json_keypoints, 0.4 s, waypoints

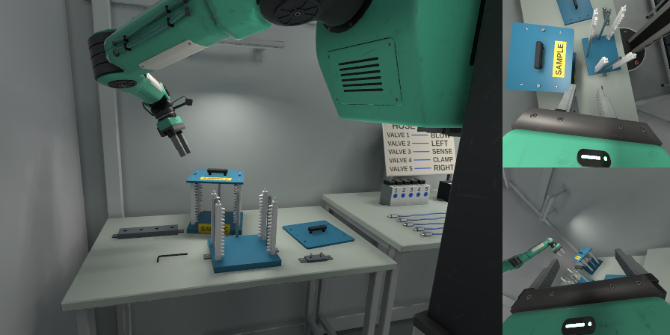R 386 -446 454, 81 59 -4, 51 -72 -47, 110. L 693 287 323, -22 -41 -88, -88 47 0, 40. Base. Camera -314 464 499, 90 -38 -22, -38 -92 3
{"right": {"points": [289.2, -516.8, 458.5, 352.8, -398.9, 484.3, 418.8, -492.8, 423.1]}, "left": {"points": [719.6, 336.1, 429.0, 666.3, 301.1, 323.0, 719.4, 272.4, 322.9]}, "base": [0.0, 0.0, 0.000]}

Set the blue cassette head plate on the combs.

{"right": {"points": [365.7, -457.4, 449.1, 428.6, -367.1, 529.7, 488.9, -405.7, 421.2]}, "left": {"points": [719.8, 336.1, 428.7, 666.4, 301.0, 322.8, 719.5, 272.3, 322.7]}, "base": [0.0, -0.1, 0.000]}
